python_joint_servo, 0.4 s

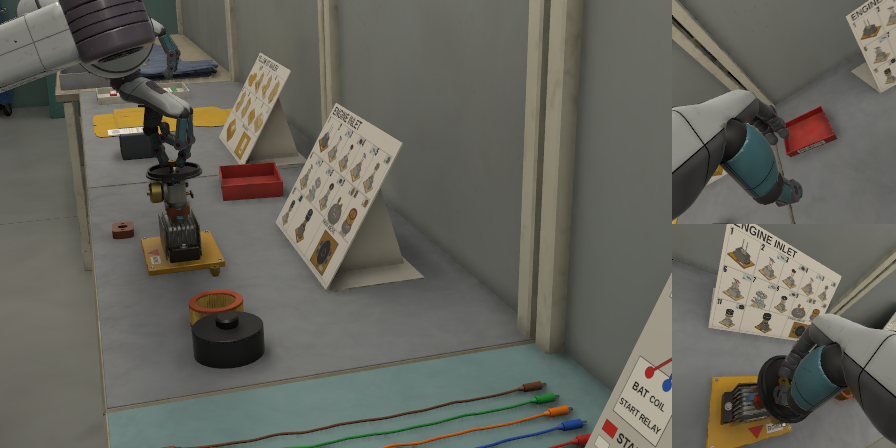R joints 143 34 -105 131 -107 100 -54, 592 -64 200, 0 -1 -100, 84 -54 0, 3, tips 21 42 152, 25 74 155, 9 55 79. L joints 93 74 -33 127 74 -93 44, 607 360 314, 0 0 -100, -100 0 0, 70, tips 21 -13 153, 34 -103 155, 9 -103 154. Torso joints 384. Base. Camera 382 -1827 628, 28 91 -31, 95 -31 -3
right.servo_j([2.498, 0.590, -1.825, 2.278, -1.860, 1.744, -0.940])
right.gripper.move(0.003)
right.move_thumb(0.021, 0.042, 0.152)
right.move_index(0.025, 0.074, 0.155)
right.move_middle(0.009, 0.055, 0.079)
left.servo_j([1.619, 1.289, -0.572, 2.218, 1.292, -1.629, 0.776])
left.gripper.move(0.070)
left.move_thumb(0.021, -0.013, 0.153)
left.move_index(0.034, -0.103, 0.155)
left.move_middle(0.009, -0.103, 0.154)
torso.move(0.384)
base.move(0.000, 0.000, 0.000)

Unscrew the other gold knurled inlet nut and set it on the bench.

right.servo_j([2.483, 0.843, -1.826, 2.354, -2.010, 1.224, -1.790])
right.gripper.move(0.000)
right.move_thumb(0.026, 0.063, 0.145)
right.move_index(0.028, 0.051, 0.146)
left.servo_j([1.617, 1.291, -0.573, 2.217, 1.292, -1.627, 0.774])
left.move_thumb(0.022, -0.012, 0.153)
